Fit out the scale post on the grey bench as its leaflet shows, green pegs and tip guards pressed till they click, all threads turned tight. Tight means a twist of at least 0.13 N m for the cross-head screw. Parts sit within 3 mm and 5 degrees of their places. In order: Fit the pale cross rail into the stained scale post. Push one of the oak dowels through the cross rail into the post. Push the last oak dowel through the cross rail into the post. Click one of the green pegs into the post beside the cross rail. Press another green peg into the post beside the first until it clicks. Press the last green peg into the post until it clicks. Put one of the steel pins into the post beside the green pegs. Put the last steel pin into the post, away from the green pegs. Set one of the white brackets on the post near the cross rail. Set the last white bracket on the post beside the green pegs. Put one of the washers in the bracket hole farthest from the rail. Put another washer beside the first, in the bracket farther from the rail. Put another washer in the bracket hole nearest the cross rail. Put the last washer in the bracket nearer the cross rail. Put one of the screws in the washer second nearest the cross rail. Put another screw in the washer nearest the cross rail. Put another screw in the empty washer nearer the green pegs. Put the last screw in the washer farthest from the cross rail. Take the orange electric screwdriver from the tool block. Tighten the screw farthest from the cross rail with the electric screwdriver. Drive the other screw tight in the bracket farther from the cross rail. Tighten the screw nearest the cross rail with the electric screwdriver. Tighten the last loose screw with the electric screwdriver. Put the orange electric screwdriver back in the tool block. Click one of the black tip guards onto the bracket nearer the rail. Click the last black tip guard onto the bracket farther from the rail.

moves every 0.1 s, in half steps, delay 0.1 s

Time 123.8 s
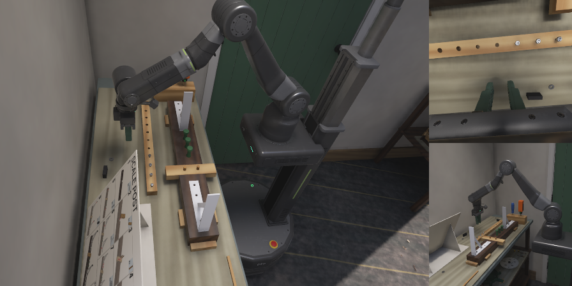C543 R451694442500600500522500403025e522581455

R447564464
R461558476
R479540487
R494520497
R501504501
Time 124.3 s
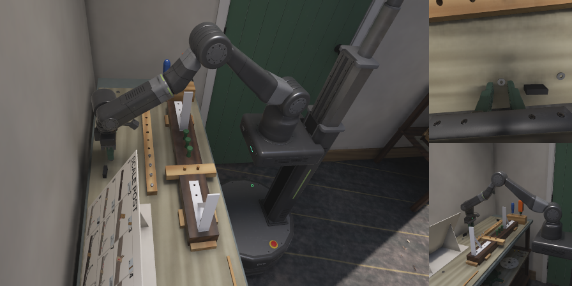C543 R440708435500600500522500402025e514595450

hold
hold
R501508499
R501516499
R503518500
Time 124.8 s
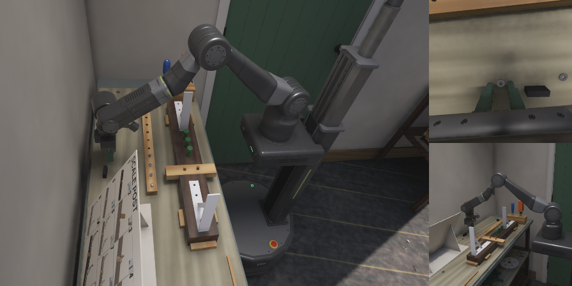C543 R440710435500600500522500403025e513595450

R503512500
R503506500
hold
R501500501500500500475
hold
hold
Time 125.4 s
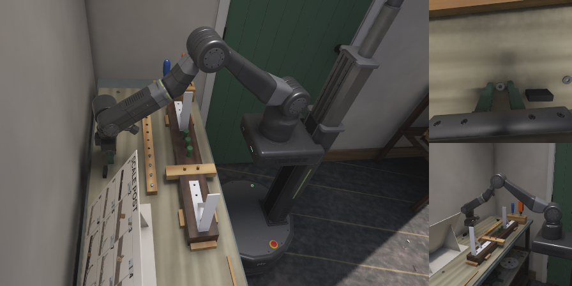C543 R440713435500600500522500403025e513597449

hold
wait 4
R501494501
R504488504
R513476520
R528466542
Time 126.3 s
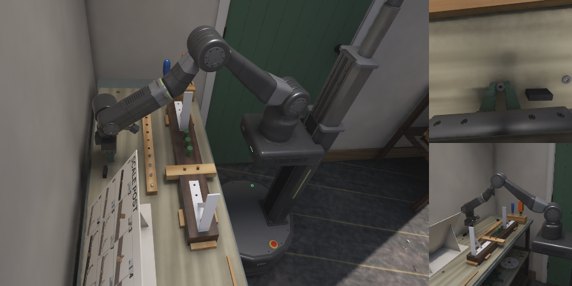C543 R441711436500600500522500403015e513596449

R545466565
R557472584
R562476593501500499500
R561478594
R561482594
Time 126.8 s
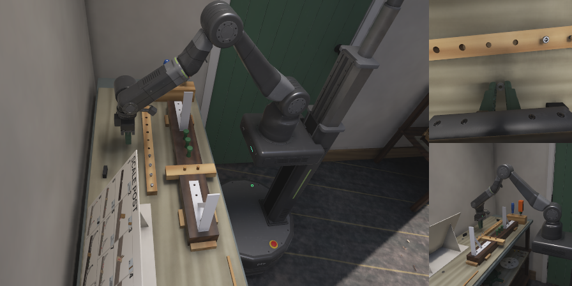C543 R455703458500600500522500403015e521579462

R561482594
R561482594
R561484594
R561486594
R562486593
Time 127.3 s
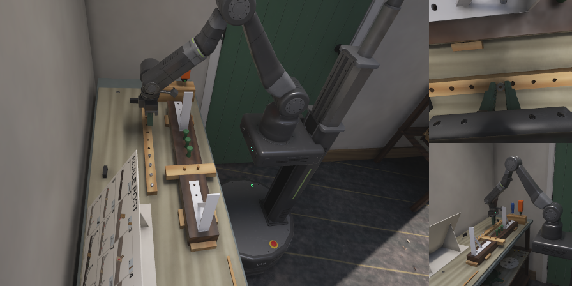C543 R471699483500600500522500403015e529568476

R562486593
R563486594
R562486593
R561488588
R551494572
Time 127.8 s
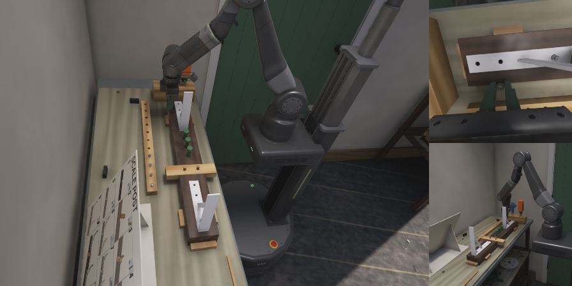C543 R486696506500600499522500403015e536562487

R539500551
R522506526
R510510507
hold
hold
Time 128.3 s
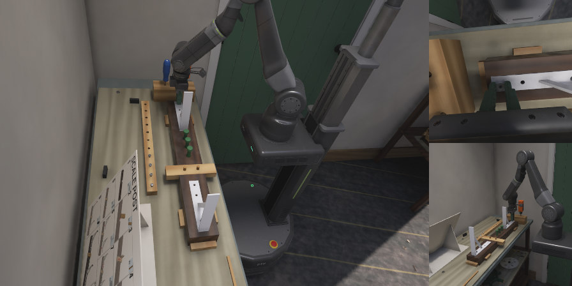C543 R493698515500600500522500403015e538561494

hold
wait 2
R500502500
R500506500
R501508499
hold
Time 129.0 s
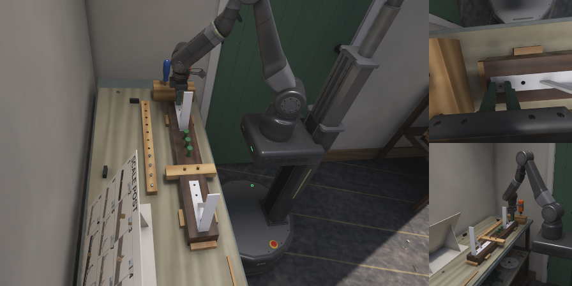C543 R493699515500600500522500403015e537561494

R503502500
hold
hold
R501498499
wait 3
R503498497
hold
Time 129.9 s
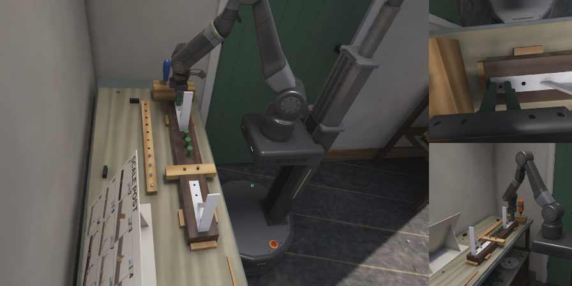C543 R493699515500600500522500403015e537562494

hold
hold
R503498500500500500510
R503498500500500500508
hold
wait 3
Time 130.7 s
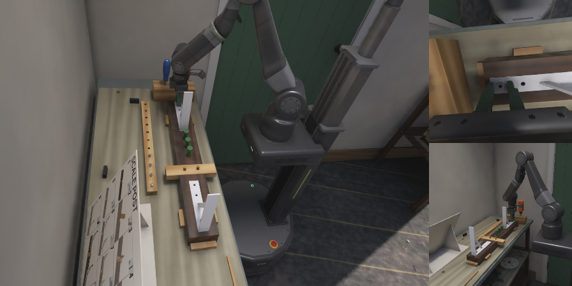C543 R493699515500600500522500403023e537562494

hold
hold
R501492499
R499486499
R482484498
R460486499
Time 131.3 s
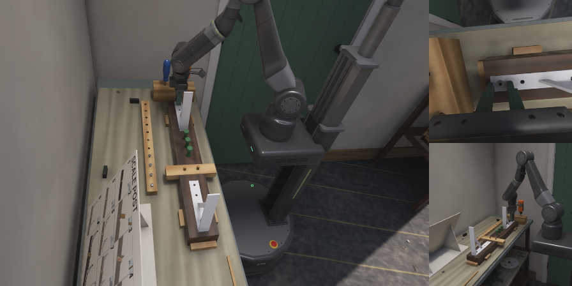C543 R492697515500600500522500403023e538561494

R432494501
R411500504500500500503
R402504510
R401506514
R402508521
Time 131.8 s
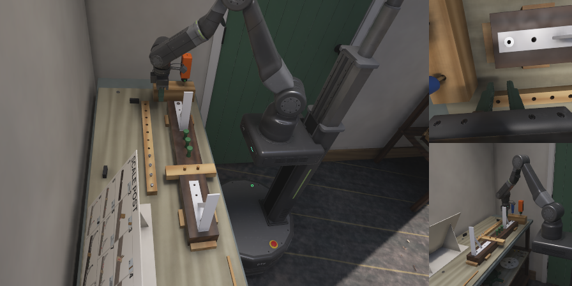C543 R471697516501600500522500403023e529568494

R403510525
R406512531
R407514535
R408514539
R411516542
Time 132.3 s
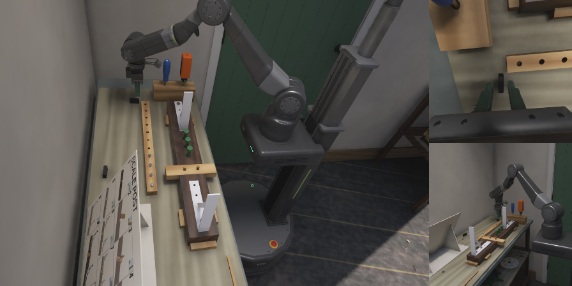C543 R444700524501600500522500403026e514583498

R415518547
R419522548
R438524542
R458522531
R478516515
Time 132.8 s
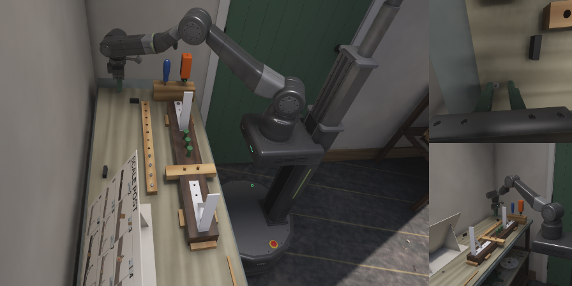C543 R424706536501600500522499403026e502606505

R494512503
R501506499
hold
R501498499
hold
R501498499
R501506499
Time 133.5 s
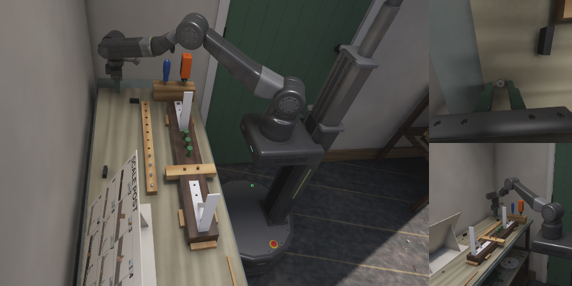C543 R422709538500600500522500403026e500611506

R501514499
R501516499
R501514499
hold
hold
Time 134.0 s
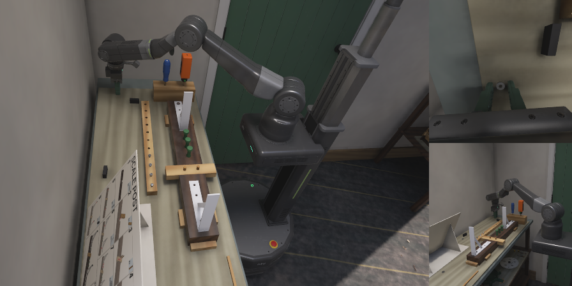C543 R421713538500600500522500403026e499613506

R503498497500500500474
hold
hold
R503500500
hold
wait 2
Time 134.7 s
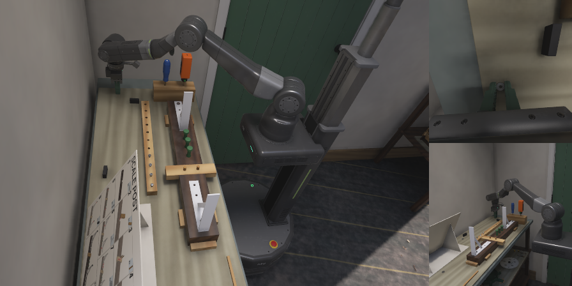C543 R422713538500600500522500403014e499613506

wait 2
R501494499
R504486496
R520470487
R542458472
R565456458
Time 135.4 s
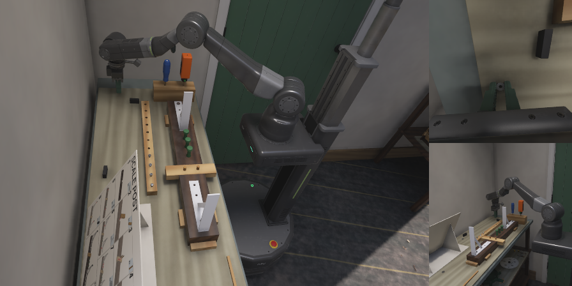C543 R424709536500600500522500402014e500610506

R584464449
R594472448500500500500
R596476448
R598480452
R600482455
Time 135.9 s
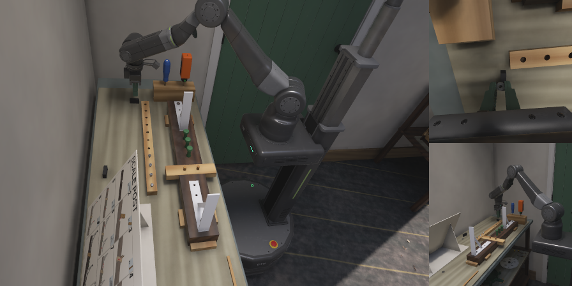C543 R447701523499600500522500403014e513585499

R602486457
R603486458
R603486461
R603486461
R603488464
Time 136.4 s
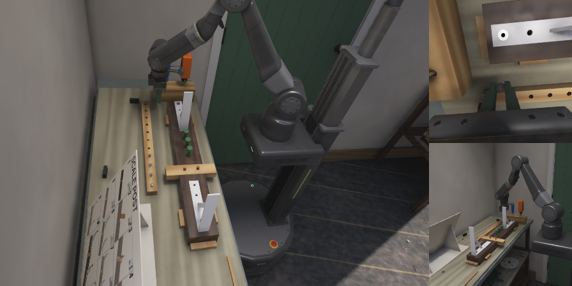C543 R474698512500600500522500403014e528569492

R599490465
R583494472
R560498479
R533504488
R511508498
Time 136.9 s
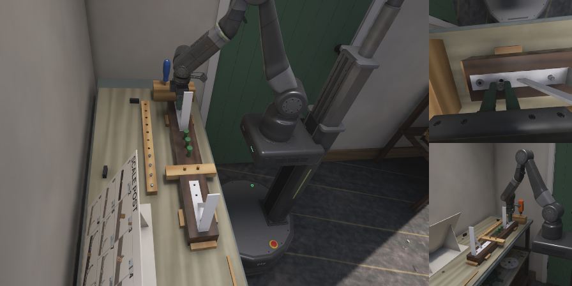C543 R495696504500600500522500403014e541559488

R503508500
hold
hold
hold
R501502501
R501506501
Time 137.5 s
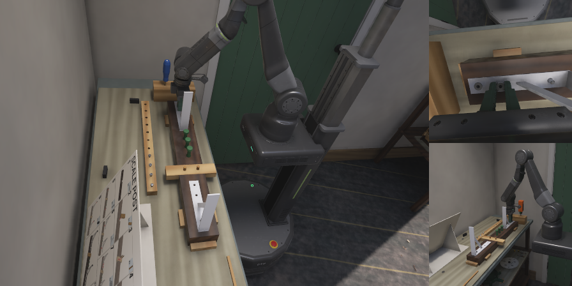C543 R495698504500600500522500403014e540559488

R501506501
R501504499
R501502499
hold
hold
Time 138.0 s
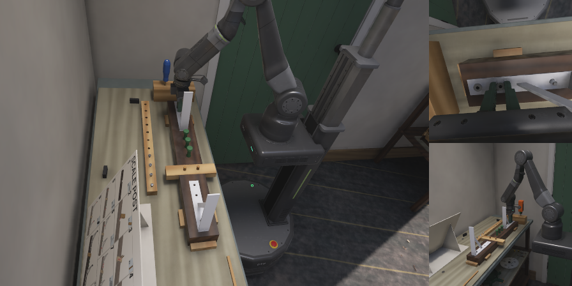C543 R495699505500600500522500403014e539560488

R503498500500500500510
R503500500500500500509
hold
hold
hold
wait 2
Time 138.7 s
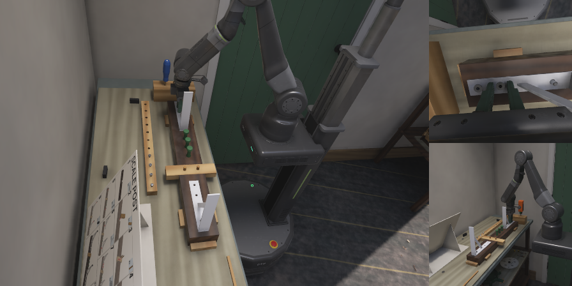C543 R495699505500600500522500403023e539560488

hold
R503492500
R499484499
R482472490
R461464476
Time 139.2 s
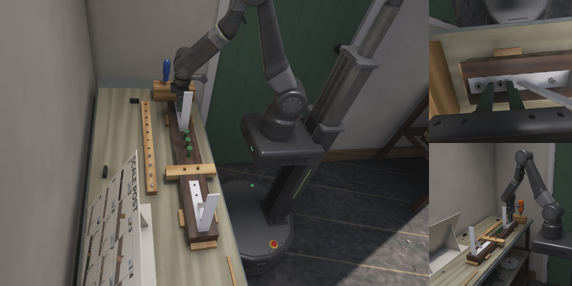C543 R495697504500600500522500403023e540560488

R441466457
R428474441
R427484425
R433490417499500501503
R441496410
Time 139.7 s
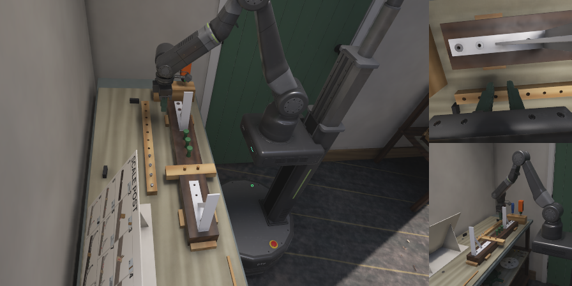C543 R477690490500600500522500403023e538561481

R446498408
R454502404
R459506401
R464510400
R466512400
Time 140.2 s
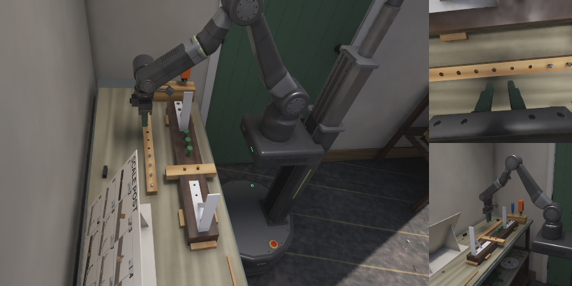C543 R464691464500600500522500403026e532568468

R472512400
R474514399
R475516397
R476520399
R476522399500500500500
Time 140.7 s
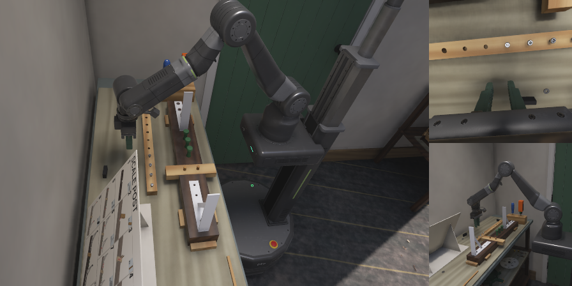C543 R455696434500600500522500403026e526579451

R476522399
R475526400
R473530407
R475536427
R480538450
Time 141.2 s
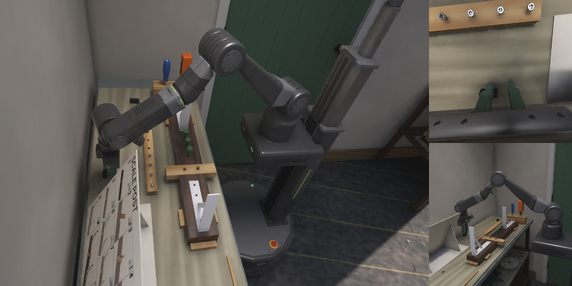C543 R449703410500600501522501403026e522592439

R488528476
R495516494
R500506503
hold
hold
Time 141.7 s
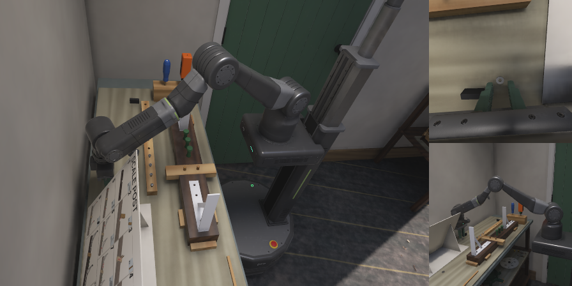C543 R446709405500600500522500403026e519600434

hold
hold
hold
R501496504
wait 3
R501508501
R501518501
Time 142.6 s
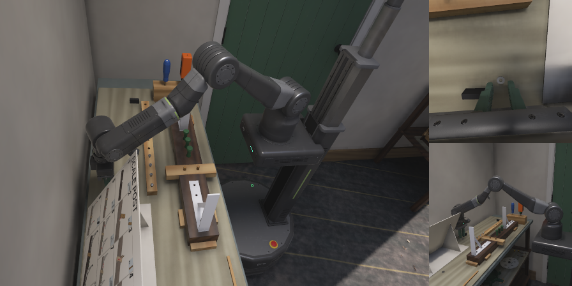C543 R446709406500600500522500403026e519600434

R501520501
R501514501
hold
hold
R501500501500500500474
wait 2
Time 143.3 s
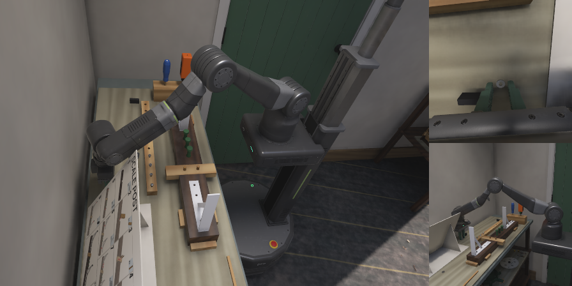C543 R446713405500600500522500403026e518602434

hold
hold
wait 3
R501494501
R503484503
R511462512
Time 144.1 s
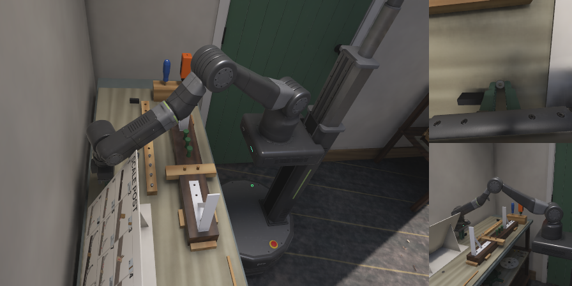C543 R446713405500600500522500403015e518602434

R522444523
R547446533
R572458536
R592472531
R601480520
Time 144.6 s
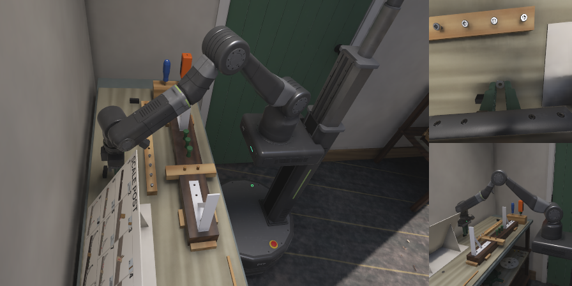C543 R456701411500600500522500403015e526587438

R604486509
R605488503
R606490496
R605492492
R605492486
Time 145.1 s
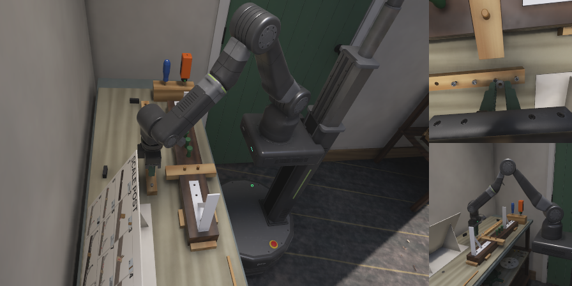C543 R486698413500600500522500403015e545570440

R602490484
R601490479
R595492479
R574496483
R549500487
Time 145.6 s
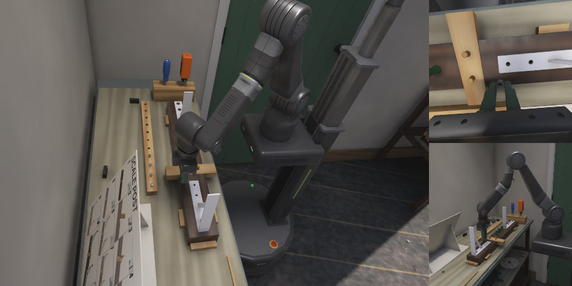C543 R510696408500600500522500403015e557563438

R524506494
R508510500
hold
R500502503
hold
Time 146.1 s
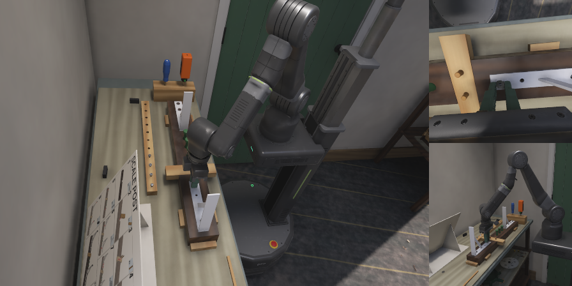C543 R517698406500600500522500403015e560563436

hold
R501502501
R501506501
R503506503
R503504503
hold
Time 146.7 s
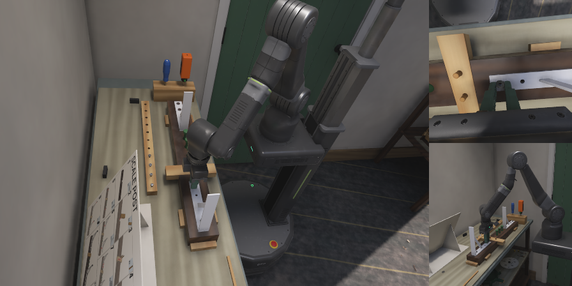C543 R517699406500600500522500403015e560563436

hold
hold
R500498503499500501510
R500498503499500501508
R501498501500500500500
hold
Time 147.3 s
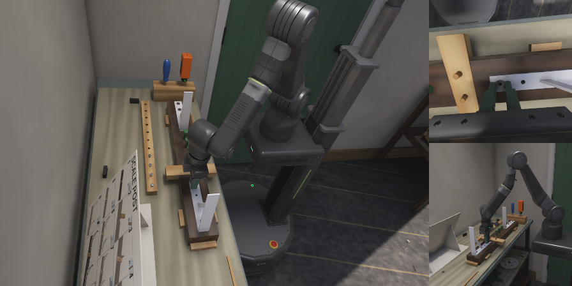C543 R517699406500600500522500403024e560564436

hold
hold
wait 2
R500492503
R500484500
R492464483
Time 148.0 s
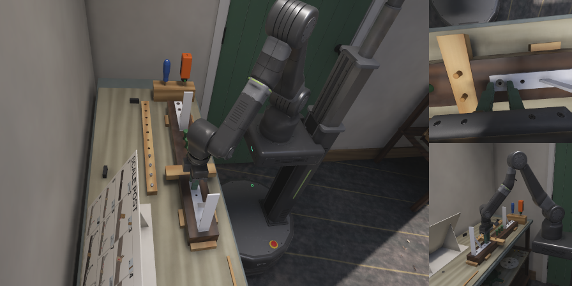C543 R517698406500600500522500403022e560563436

R486448461
R478440436
R477442417500500500503
R479452405
R482462399
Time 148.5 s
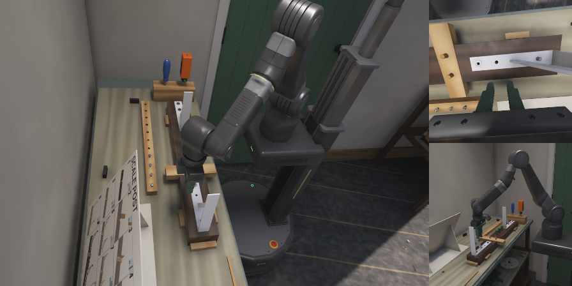C543 R512685390500600500522500403022e563562436

R486474395
R492484392
R498498392
R501508392
R505520394499492501500
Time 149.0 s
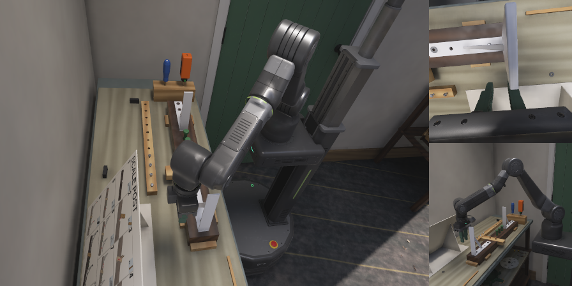C543 R509681358500600501522501403025e561575419

R505532397499484501500
R506544401497478500500
R506554407499474499500
R501564414500474500500
R498572422499476501500
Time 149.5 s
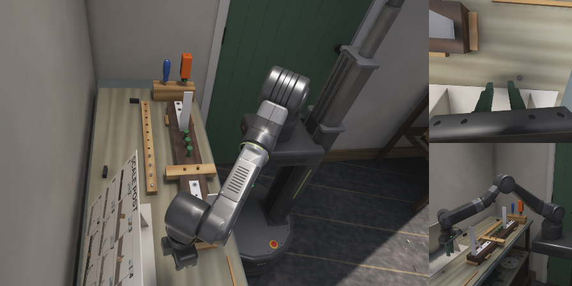C543 R510692334500600501539501408026e560593404

R493574440
R490566460497494500500
R494546481
R499522496
R501504501
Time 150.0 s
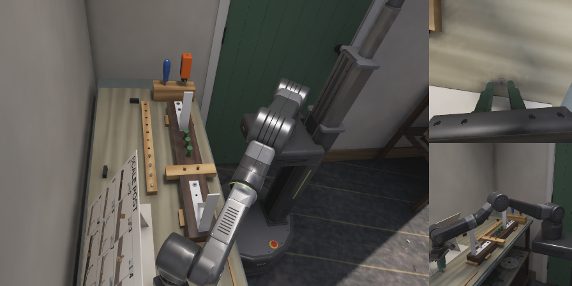C543 R508709321500600500547500412025e557616393

hold
hold
R503508503
R504516502
R504518502
R501512501
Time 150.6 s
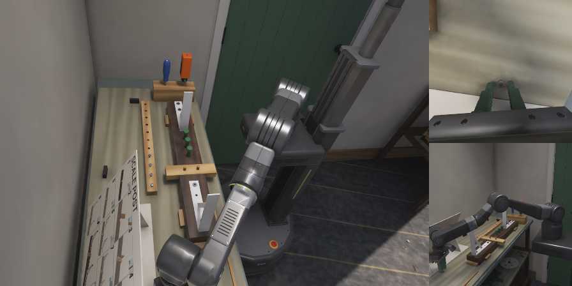C543 R509712321500600500547500412025e557618393

R501506501
hold
hold
R503500503500500500474
hold
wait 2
